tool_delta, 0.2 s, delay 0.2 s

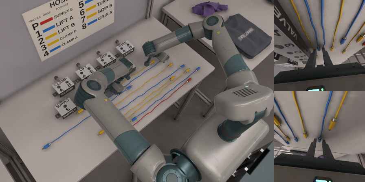R 287 1173 957, 50 74 45, -67 0 74, 25. L -106 1173 604, -50 74 -45, 67 0 -75, 25. Base. Camera 2038, 8 86 50, 100 -9 0

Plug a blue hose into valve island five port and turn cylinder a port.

R504500505500500500475 L504500505500500500475 B500500500
